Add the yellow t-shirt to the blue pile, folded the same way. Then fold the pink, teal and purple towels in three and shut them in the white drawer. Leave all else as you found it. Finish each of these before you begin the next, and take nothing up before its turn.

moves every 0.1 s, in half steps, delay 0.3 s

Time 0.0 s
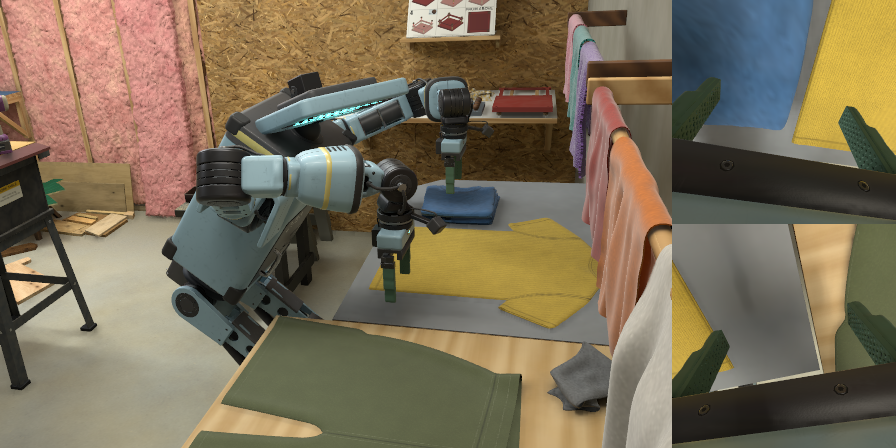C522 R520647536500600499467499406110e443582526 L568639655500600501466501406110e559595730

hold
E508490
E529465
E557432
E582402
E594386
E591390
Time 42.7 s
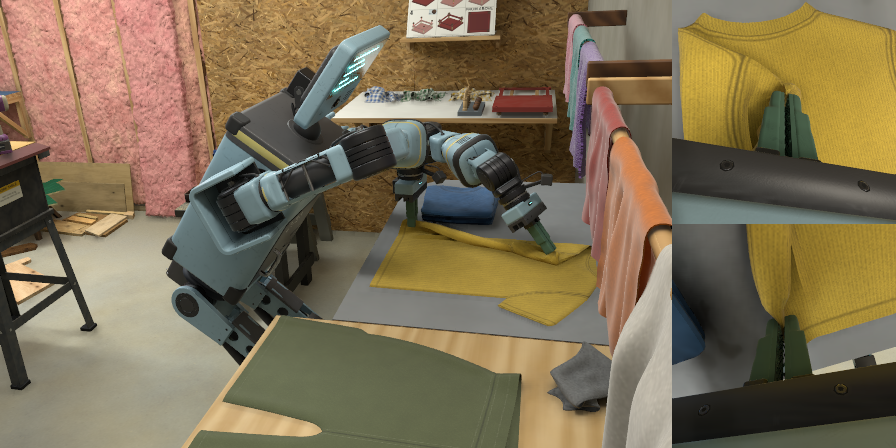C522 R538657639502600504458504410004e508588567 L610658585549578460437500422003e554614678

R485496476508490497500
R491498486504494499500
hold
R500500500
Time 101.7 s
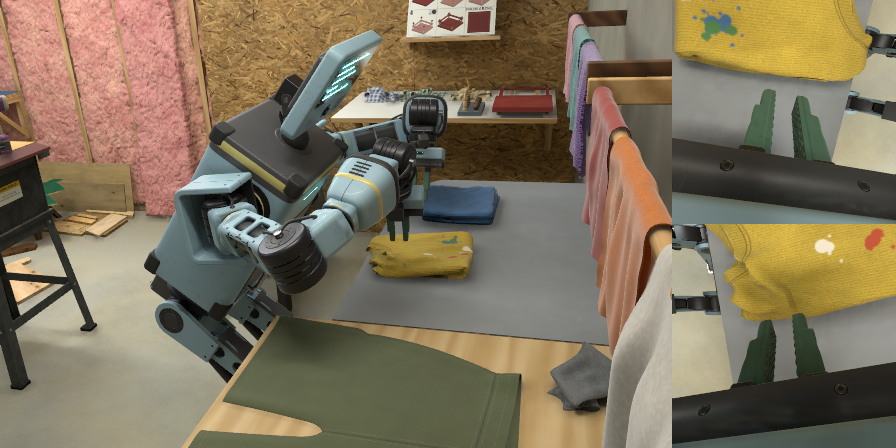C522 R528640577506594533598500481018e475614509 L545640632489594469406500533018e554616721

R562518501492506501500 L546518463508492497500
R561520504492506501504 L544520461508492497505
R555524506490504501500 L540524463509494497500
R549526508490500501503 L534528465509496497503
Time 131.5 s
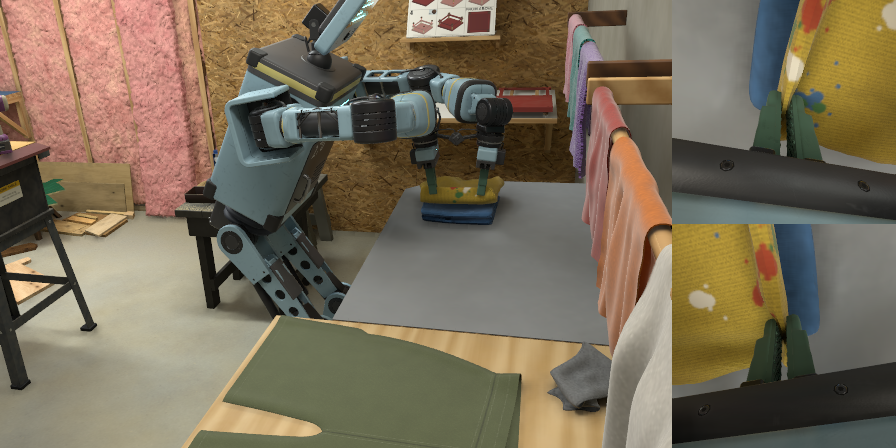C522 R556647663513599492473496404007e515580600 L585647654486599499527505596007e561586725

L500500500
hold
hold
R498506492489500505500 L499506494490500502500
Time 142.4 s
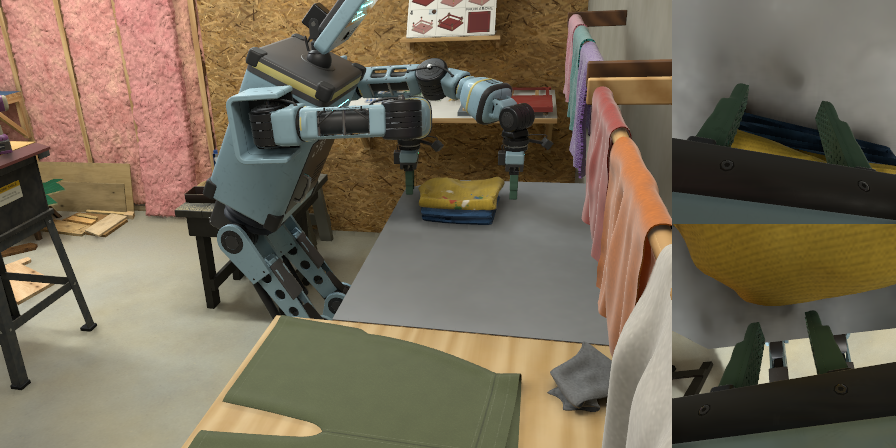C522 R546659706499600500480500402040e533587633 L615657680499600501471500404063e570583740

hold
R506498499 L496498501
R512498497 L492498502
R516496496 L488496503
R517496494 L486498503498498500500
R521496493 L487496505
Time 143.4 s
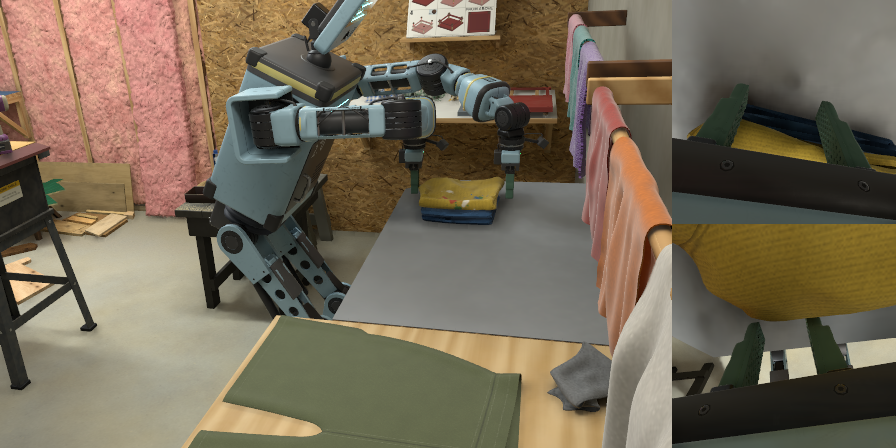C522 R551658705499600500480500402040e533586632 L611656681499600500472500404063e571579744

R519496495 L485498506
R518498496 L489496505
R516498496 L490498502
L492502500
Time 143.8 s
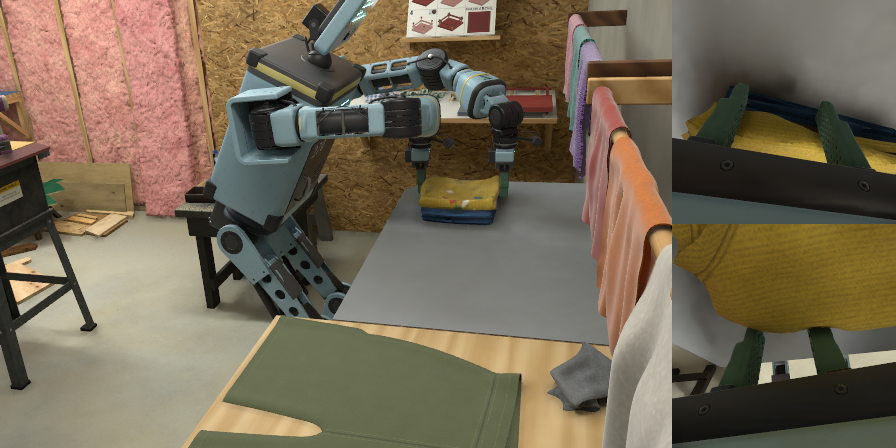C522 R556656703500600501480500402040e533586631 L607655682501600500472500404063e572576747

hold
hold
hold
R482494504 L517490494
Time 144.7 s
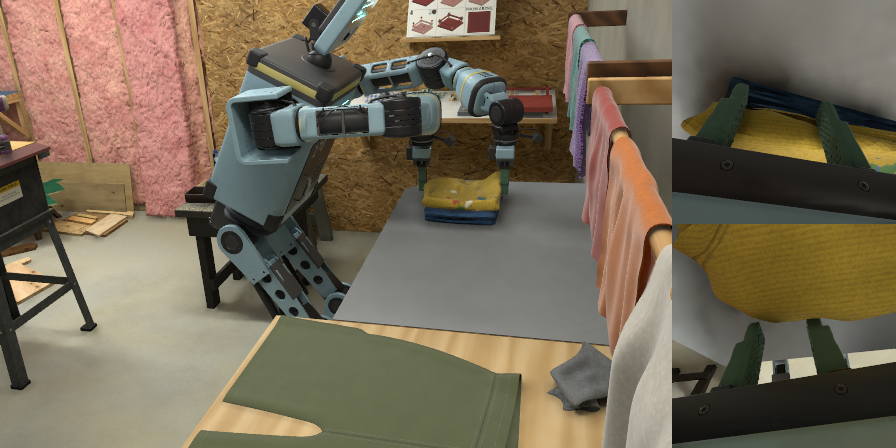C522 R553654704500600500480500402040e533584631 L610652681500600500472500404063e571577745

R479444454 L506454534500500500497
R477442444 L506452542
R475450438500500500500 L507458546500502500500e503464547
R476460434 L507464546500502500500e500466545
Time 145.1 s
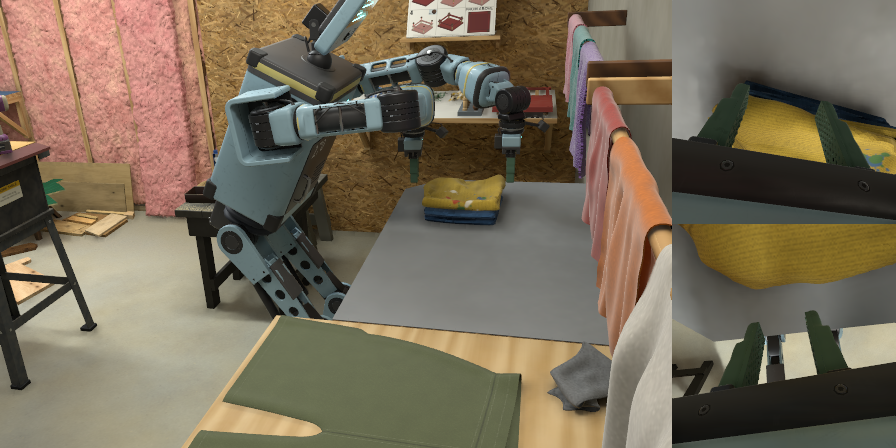C522 R548645699500600500480500402040e529577624 L613644685499600500472500404060e572572749

R478472431500502498500 L505468546499506496500e500466551
R482480430499502496500 L505472546496510493497e500468560
R483482428497502497500 L505474546496512491500
R487484425497502497500 L505476546496512491500
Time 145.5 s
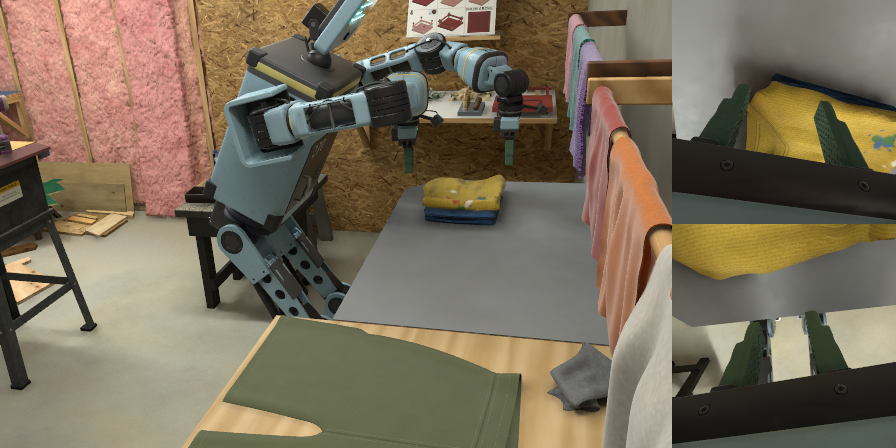C522 R542634684502600500480500402040e521572610 L614634696502600499469500405060e572564760

R488486423499502496500 L503478547496512493500
R490488420499504494500 L501478547496512493497
R493488419e434498448 L499480548496512491500
R495490419497502497500 L499482548496510491500
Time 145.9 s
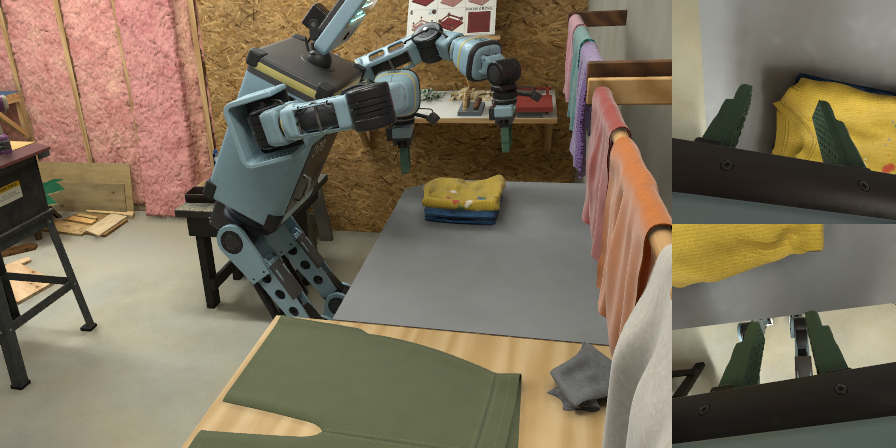C522 R539631670505600499479500402040e509572596 L615629705507600496462499408057e571559773

R495490419499502494500 L498486546496510493500
R497492418499502494500 L496488544496510493500e491502560
R500494422497502497500 L495490542498510492500e491506558
R501496426497502497500 L497492542498510492496
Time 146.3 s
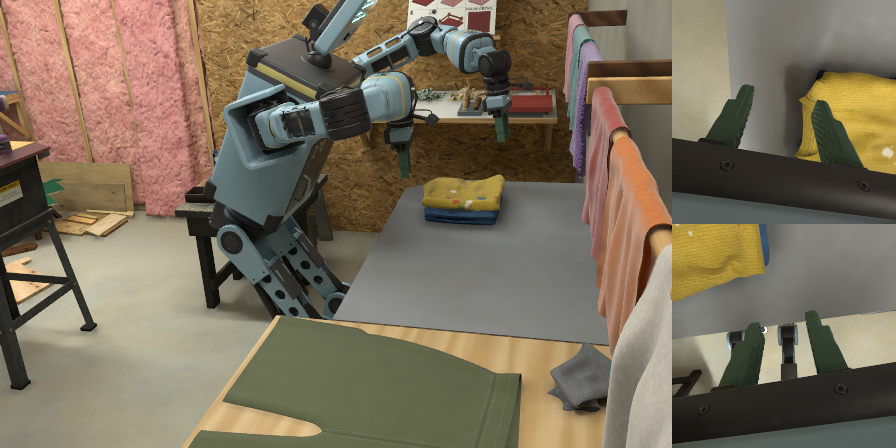C522 R538629652508600498477500403040e494573585 L615625715513599491454498411054e569556787

R500498430499502496500 L497494538497508495500e491512549
R501498434499502496500 L496496536497508495500e493522549
R502498440 L495498532499508496500e492518543
R503500450498502499500 L496500528499506496500
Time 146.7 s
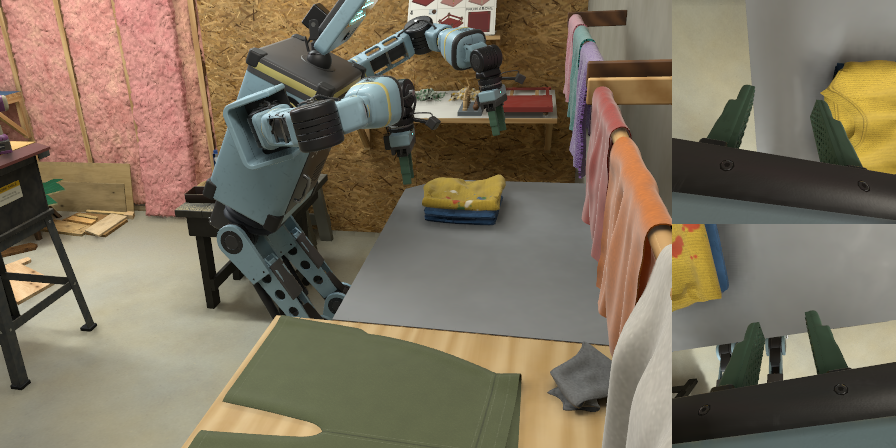C522 R537628635512599497475500403040e480576578 L614623724518598488447499415050e567558799

R501500471 L499500515
hold
L500500500
hold
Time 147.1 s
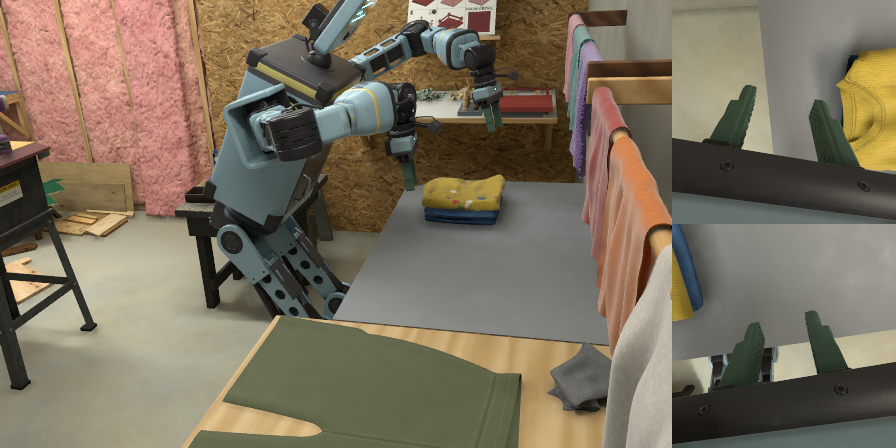C522 R538627623514599496474500403040e472578575 L613622730521597485443500418050e566561806

R500500500
hold
L500498500
hold
L500498502
hold
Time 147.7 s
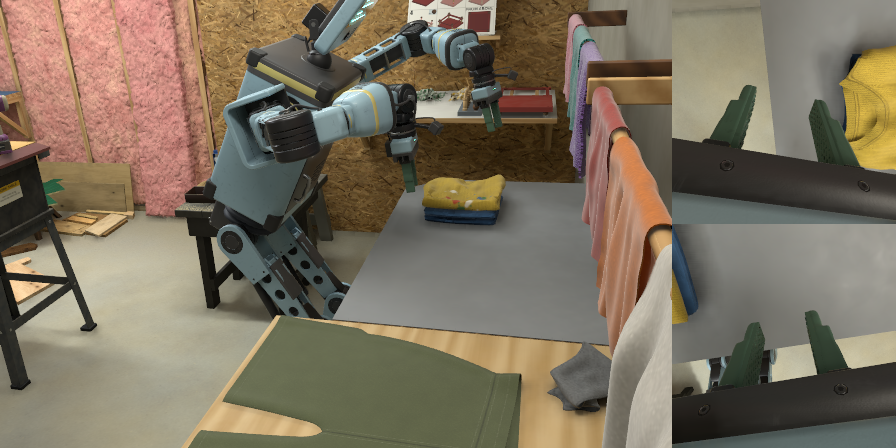C522 R538627623513599496474499403040e472578575 L613623731521597485443500418050e566561806

hold
hold
E500492
E500469
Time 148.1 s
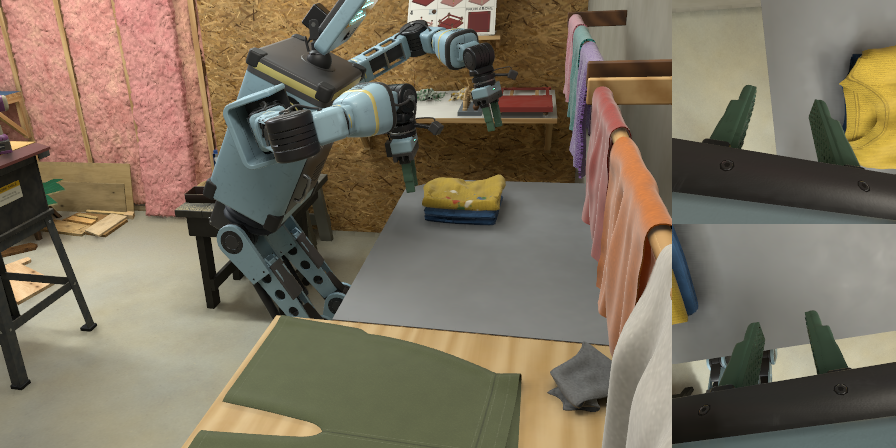C522 R538627623513599496474499403040e472578575 L613622731521597485443500418050e565561806

E500442
E500423
E500426
E500450
hold
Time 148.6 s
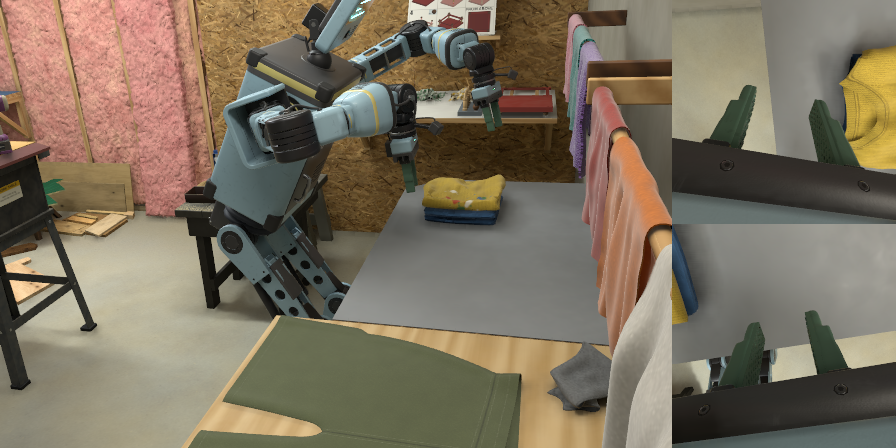C522 R538627623513599496474499403040e472578575 L613622731521597485443500418050e565561806

hold
hold
hold
hold
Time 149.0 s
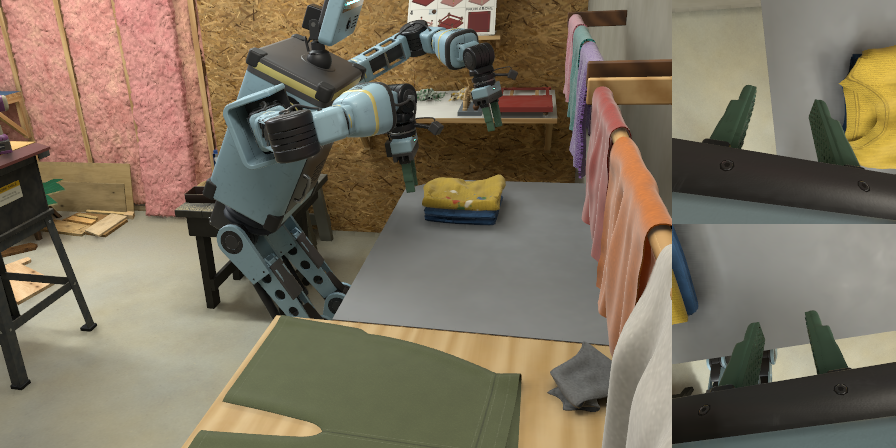C522 R538627623513599496474499403040e472578575 L613622731521597485443500418050e565561806

hold
R510500508497496497500 L502500500501504496500
R518500516495490495500 L501500498502508491500
R523500521492488494500 L502500500502510491500
R526498523490486494500 L502500500504512491500
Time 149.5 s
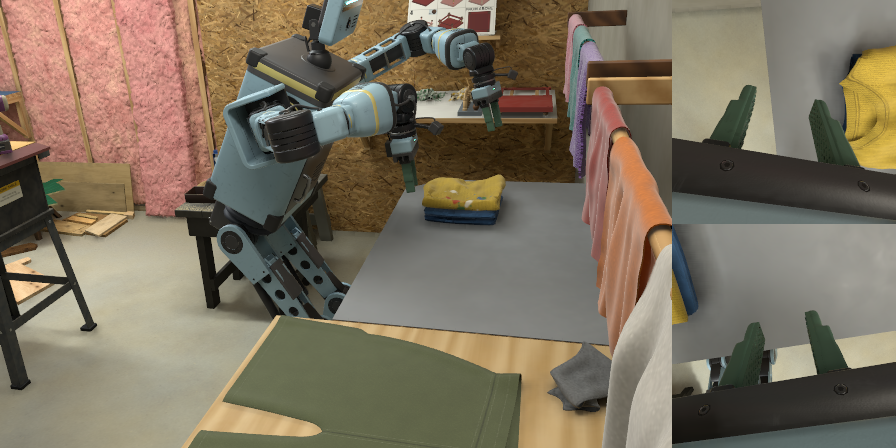C522 R538627623515599495475499403040e473578576 L613622731522597486442501418050e565561807

R526498525490484494500 L502498500504512489500
R526498525488484493500 L501498498503514487497
R529498526488484493500e537486516 L502500500505514486497
R531498526488482493500e535484517 L504500499505514486500
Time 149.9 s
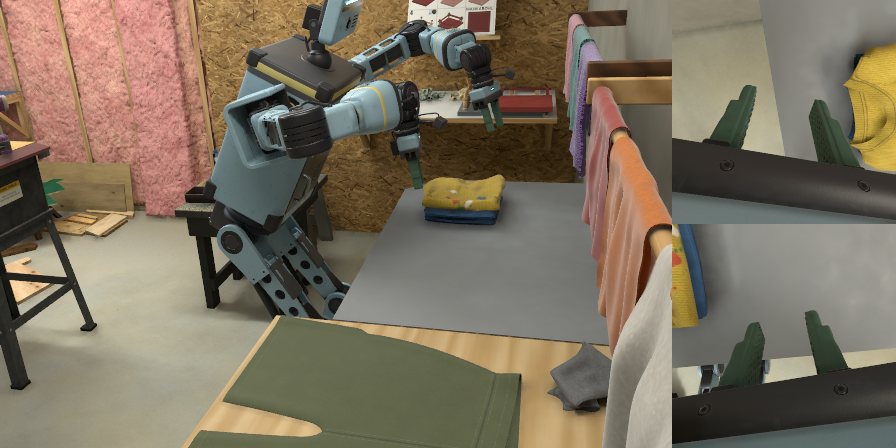C522 R545627629520597490487492401040e480576578 L614622730529595485435508424050e565560807

R533498527488482491500 L503498497505516486500
R534498529488482491500 L503498497505516485500
R534498529488480491500 L503500497505516485500
R535496529486478491500 L505498497505518485500
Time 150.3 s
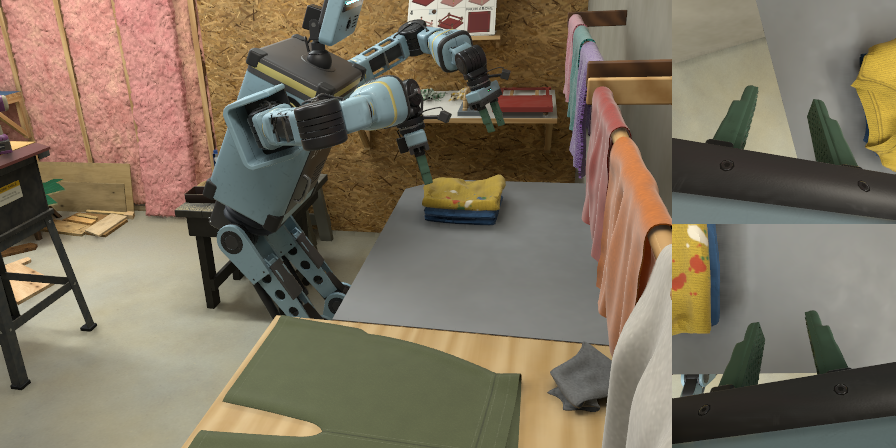C522 R550627634527595484497484401040e489574582 L615622730536592485429517432047e564560808

R536496531485478489500 L503496497505518485500
R538496530485478489500 L503498497504518483500
R538496530485478489500 L505498497506518482500
R538496530485478489500e531486526 L505498497506520482497
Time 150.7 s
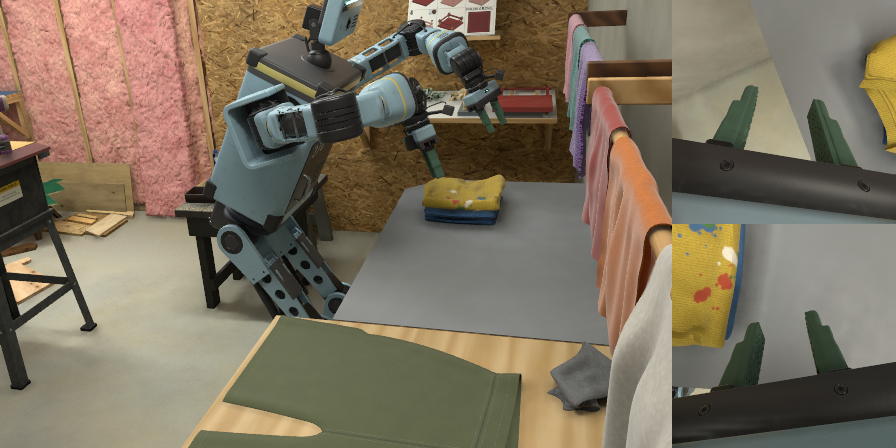C522 R559626641538590479513472405040e497572587 L616621729545587483423529444047e564560810

R540494530485476489500 L505496495506520482500e501516512
R542492531483476490500 L505498495506520482500e503526514
R542492529483476488500 L505498495506520482500
R542494529483474488500 L505496495506520480500
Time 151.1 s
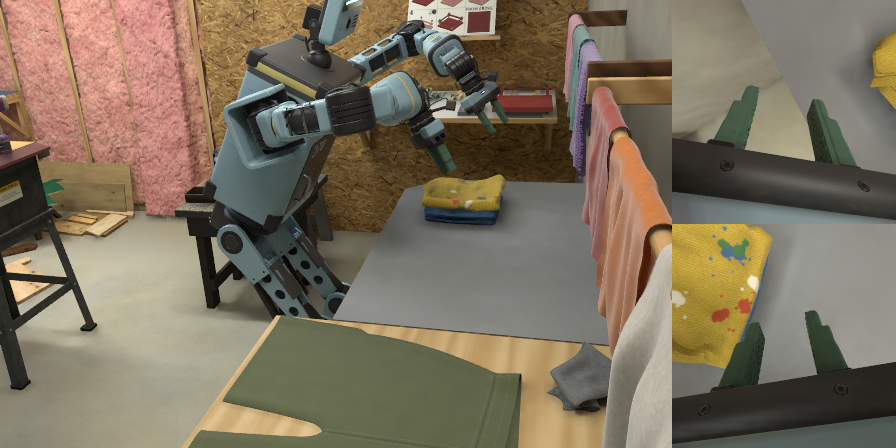C522 R567625647547585477525462411040e504570593 L616621729553582480420540455044e563562812

R539492528483474488500 L505496495506520480500
R539492526483474488500 L504498493506522480500
R541492525483474488500 L506498492506522480500
R541492525483474488500 L506496492508522480500
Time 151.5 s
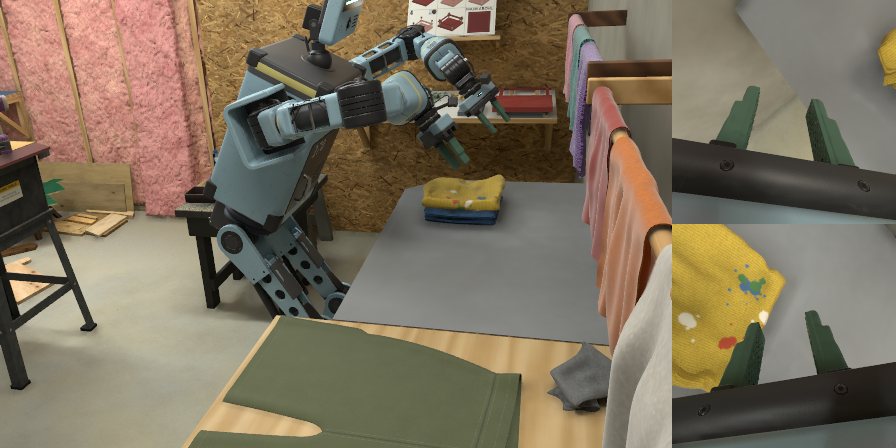C522 R576624653559577476537448423040e510569599 L618620727561575474421554470044e563565815

R540492523483474488500 L506496492508522480500
R540492521483474488500 L506496492508522480497
R538492520481472488500e509494514 L504496493506522480500
R535492517483474488500e504490509 L504496493506522480500
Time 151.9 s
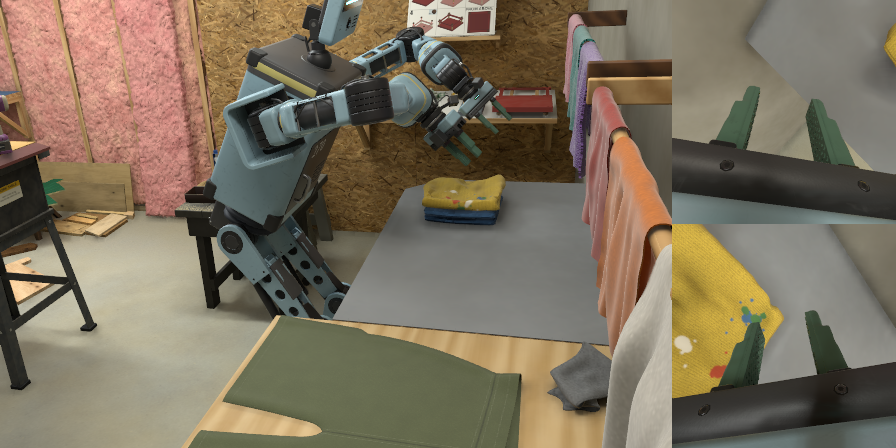C522 R585622658570568478545435439040e514569602 L619619726567567467426566486044e563567817

R523492511490484492500e504496507 L503498495503514487500
hold
hold
L500500500
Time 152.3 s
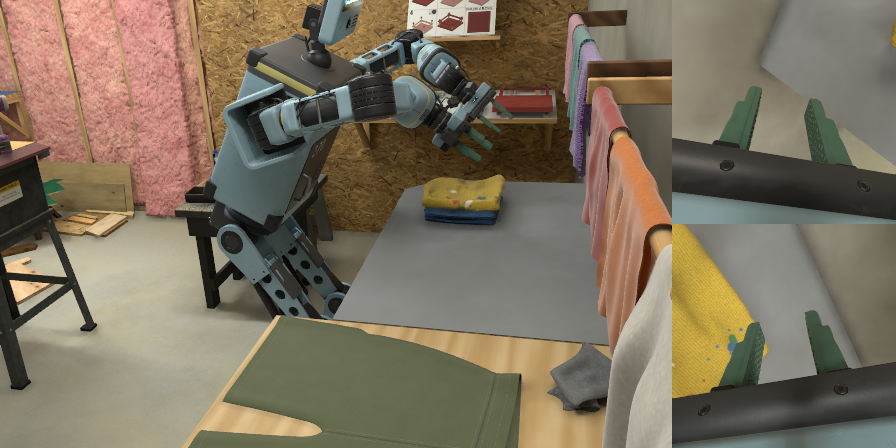C522 R592620662578560484549425455040e515568605 L620619724570559460435576499041e562569819

hold
hold
R516496507492488494500 L503498497504508491500
R531492511485476489500 L504496493506518482500
R536492512481474488500 L506496490508524480500
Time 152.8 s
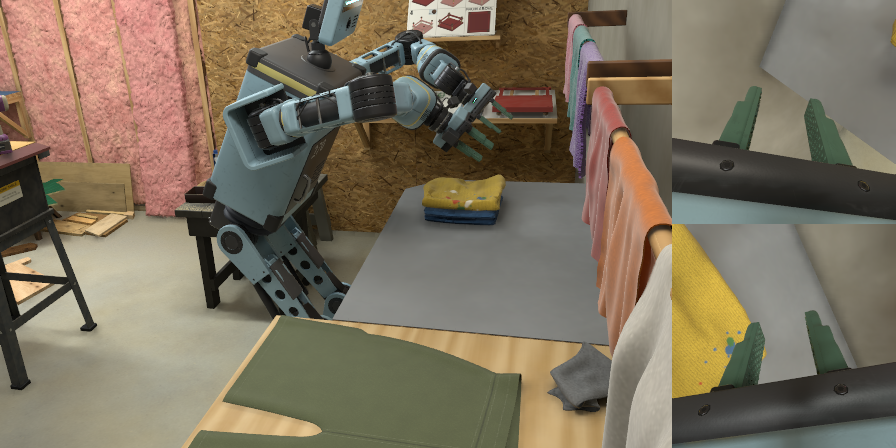C522 R592620662578560484549425455040e515568605 L620619724570559460435576498041e562569819

R533492509481474488500 L506496492506522480500
R532490507482476486500 L506496492503518479500
R533488502485482481500 L506494492502514475500
R533488500486490475500 L510492491497508470500
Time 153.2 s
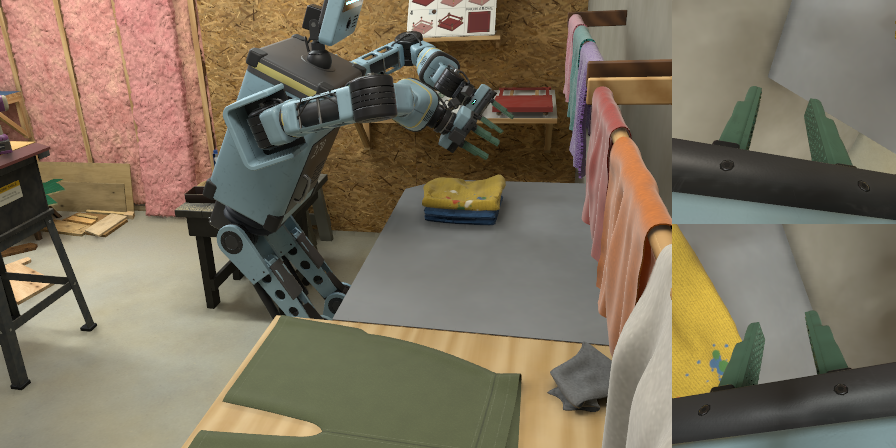C522 R598619664584553490549417472040e516568605 L621618723571553453445583510041e561571821

R535486500489496470500e512518509 L514490491491502469500e507536504
R533482500490498467500 L516488490488500468500e510534498
R531482501490498467500 L518484490488500468500
R530482497488500468500 L518484490491498469500
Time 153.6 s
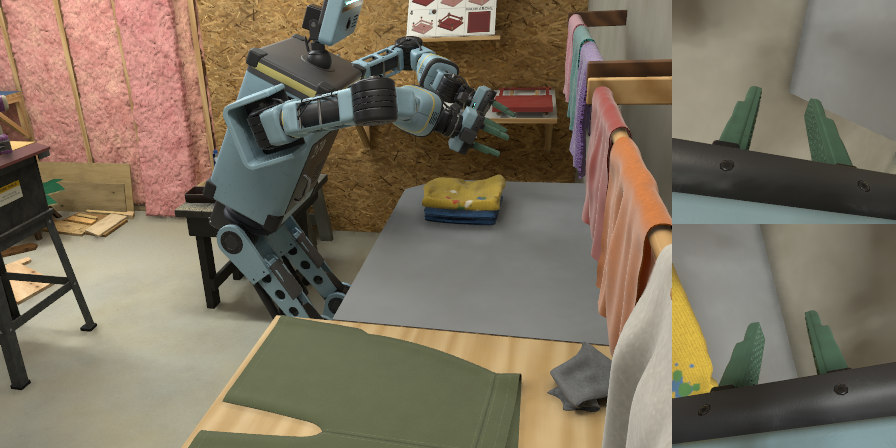C522 R605616664592538494537408487040e517571606 L623617721575538446463592513041e562578822

R530480497490500467500 L520480489490498467500
R528482498491500469500e513522513 L520482489488500468500
R529482499491498469500e514520515 L522482489489500470500
R526478498491498469500 L522478489491500471500
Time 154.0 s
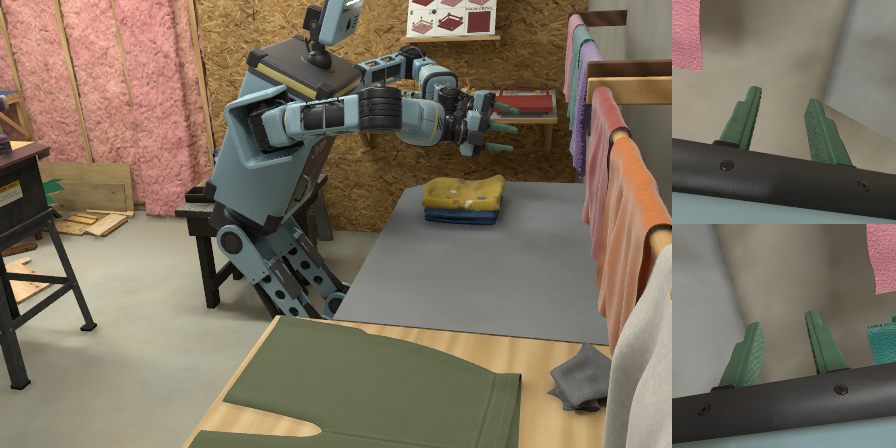C522 R613611664599511493511401495040e520577608 L627612718583512445489599505041e564585821

R524484496489500472500 L522482487491500471500
R524478498489500472500 L522478489489498472500
R524480498492500473500 L522482487492498473500
R522482497492498473500 L522480489492500473500
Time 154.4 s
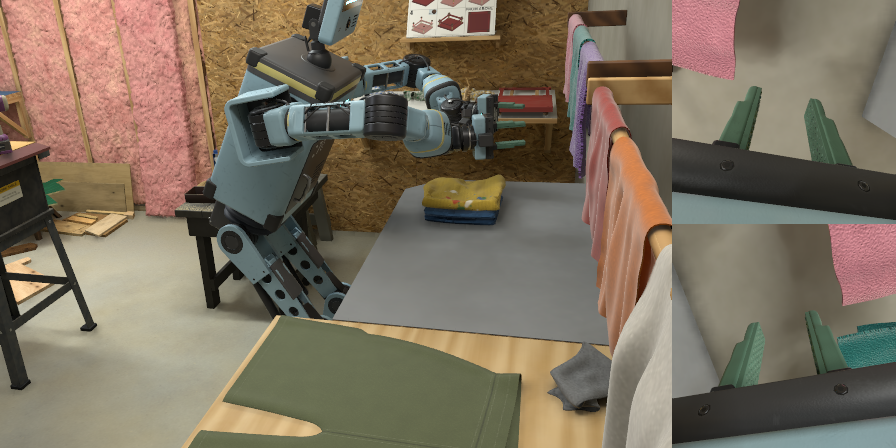C522 R618608664599491494491400502040e523582611 L632609716583492445508600498041e566591817

R522482497492498473500e513514520 L522480487492500473500
R520482497492500475500 L522480489492498475500
R520480497493500477500 L520482489492500475500e515512466
R518484496493500477500 L520482489493500477500
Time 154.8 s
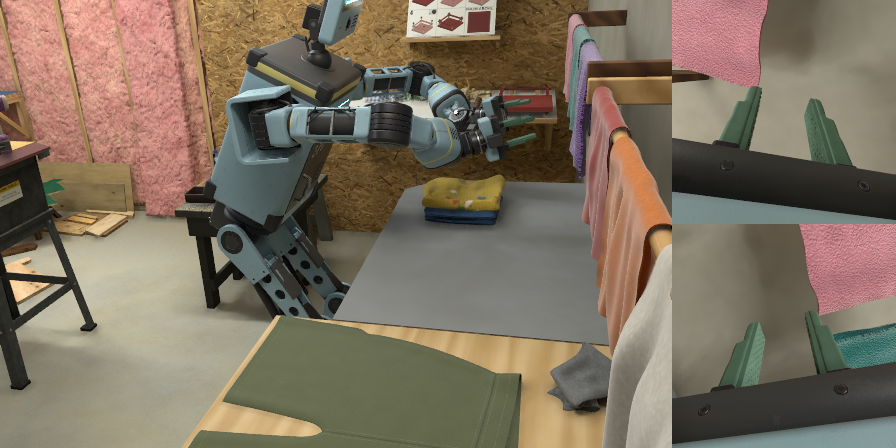C522 R623604663596471495471405509040e526586614 L637604713579471446528595491041e569597811

R518484496493498477500 L520482489493500477500
R516486496493498479500 L518484490493500479500
R515484494493500481500 L516484490493498481500
R513486495493500481500 L517486492494498483500
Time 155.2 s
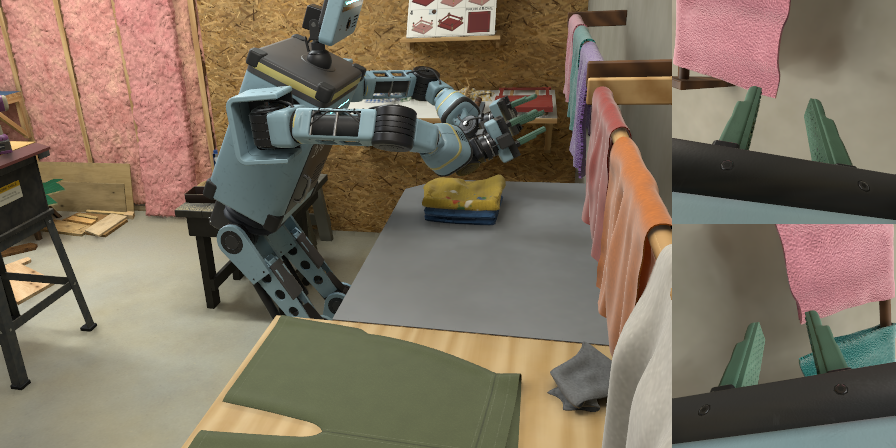C522 R627600662589454498455412514040e528590619 L641600711573455449545588486041e572600804

R514488497494500483500 L517486492494500483500
R512488497494500485500 L515488492494500483500
R510490498495500487500 L511490493495500487500
R505494497498500492500 L507496496496500493500
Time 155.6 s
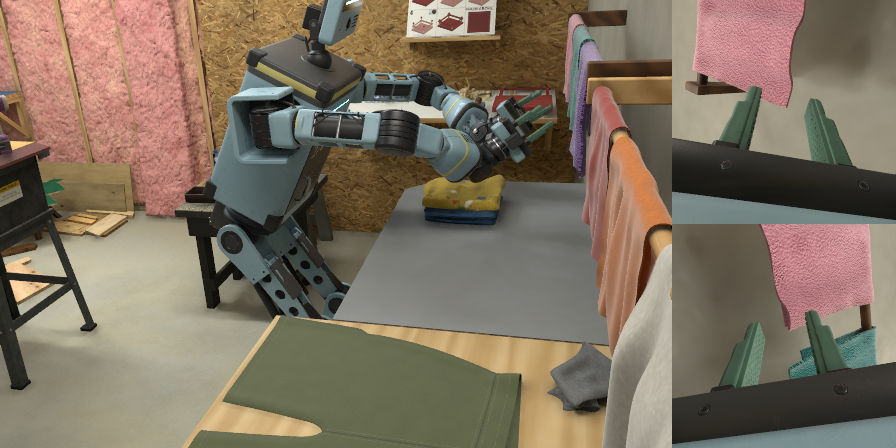C522 R631597661581442501442420518040e530593623 L645597709566442452557580482041e574602798

R502498500499500496500
L500500500
hold
R500498500 L502498500500498500497
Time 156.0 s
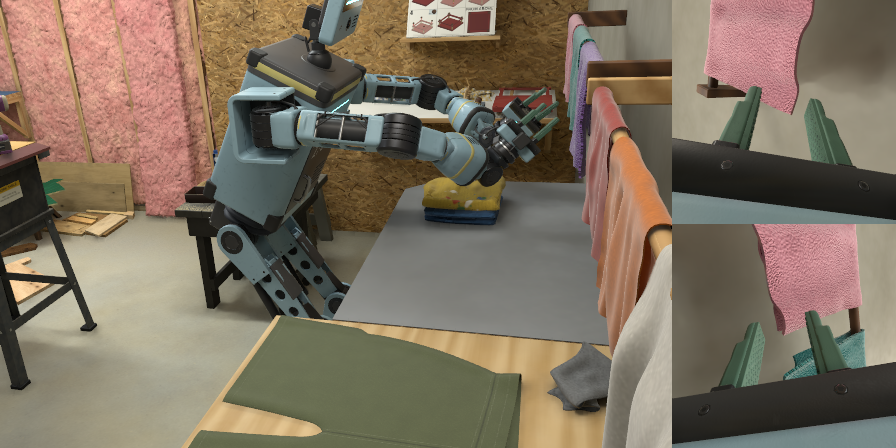C522 R632595661576435503436426520040e531595626 L647595707560435454564574479041e575604793

R506490499500500498500 L511494495500500498500
R514480499499500496497 L520490489499500496497
R522472497499500494500 L527486485501500494500
R524470496499500494500 L534482486499500494500
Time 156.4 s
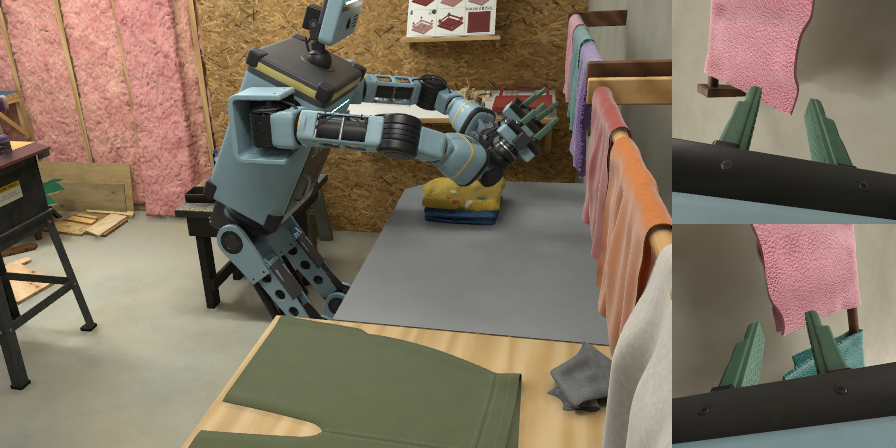C522 R633594661576435503436426521040e531595626 L648594707560435454564574479038e575604793

R525468494 L534476488499500496500
R527468492e507488519 L530472489
R525472492e507488521 L525472492
R521480493 L519478493
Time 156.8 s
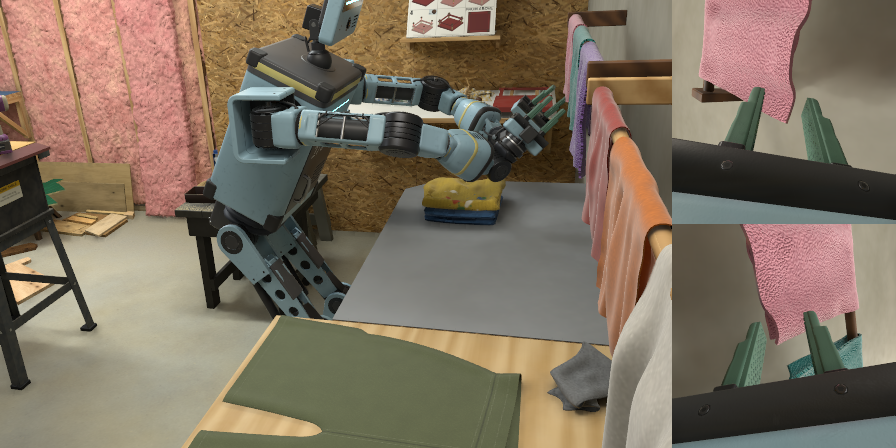C522 R638588660573432503433429521037e533595630 L655591704557432454567571479036e576603785

R513488495500500500500 L511486495
hold
hold
hold
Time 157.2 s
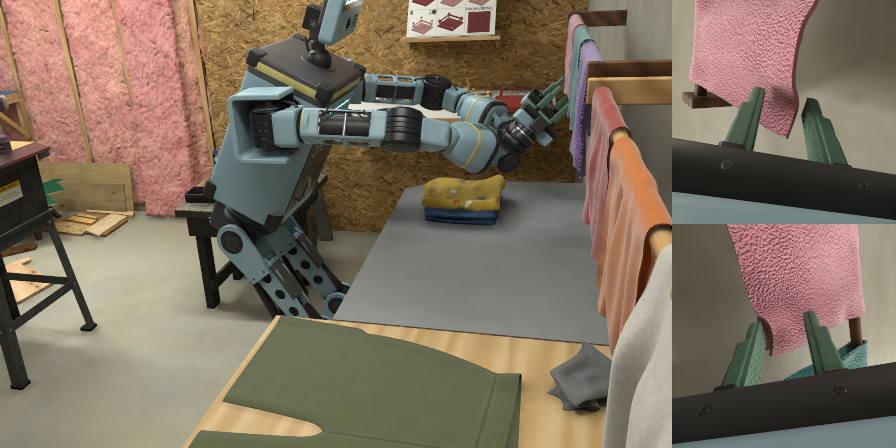C522 R642583658573432504433429521037e534593634 L659586703557432454567571479036e577601782

hold
hold
hold
hold
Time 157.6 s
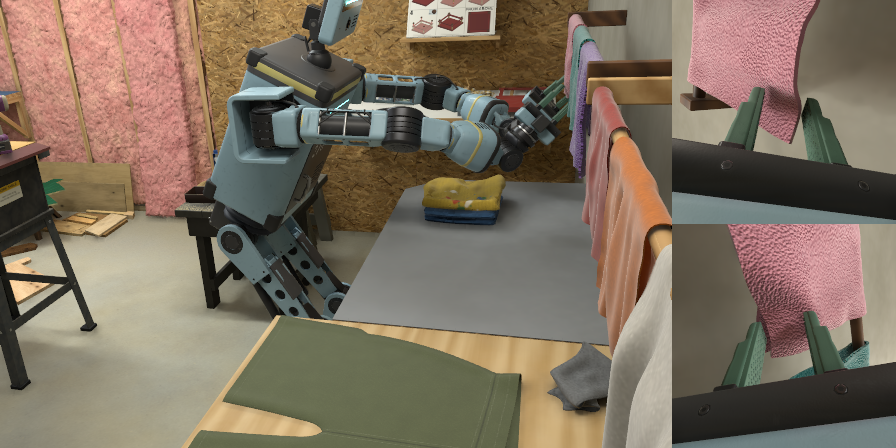C522 R642583658573432504433429521037e534593634 L659586702557432454567571479036e577601782

hold
R500500500500500500490 L500500500500500498464
R500500500500500500490
R500500500500500500490 L500500500500500500500
R500500500500500500490
R500500500500500500490
R500500500500500500492
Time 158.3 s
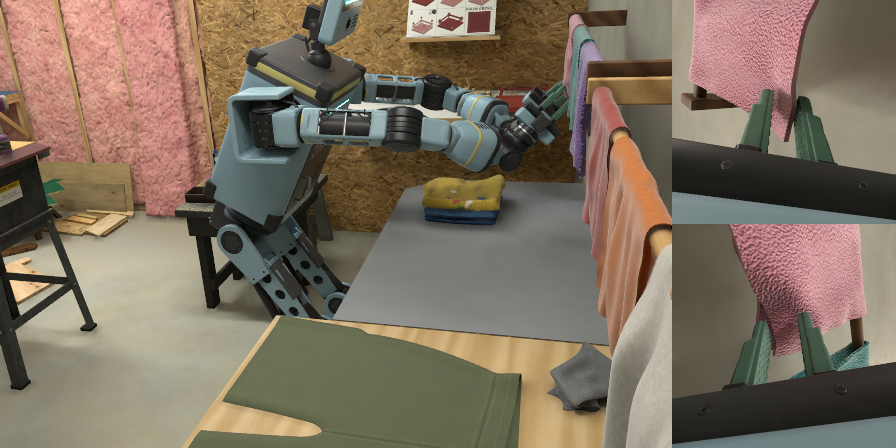C522 R642583658573432504433429521020e534593634 L659586702557432454568570479006e577601781

R500500500500500500495
R500500500500500500495
hold
hold
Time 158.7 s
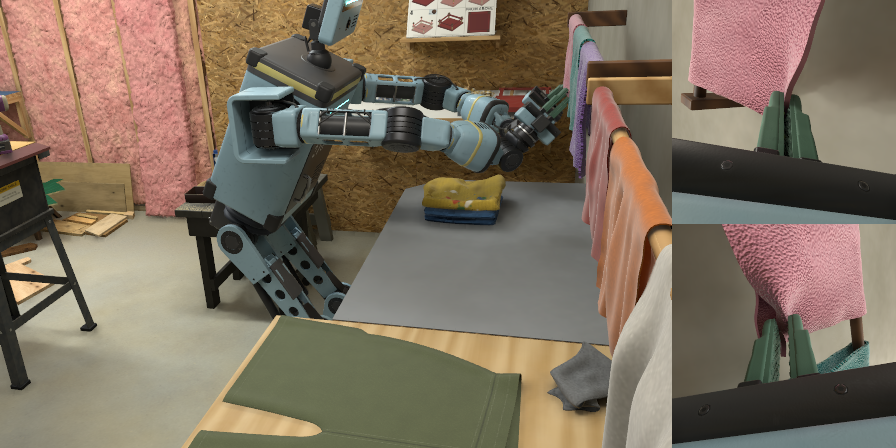C522 R642583658573432504433429521005e534593634 L659586702557432455568571479003e577601781

hold
R500500500500500500490
hold
hold
hold
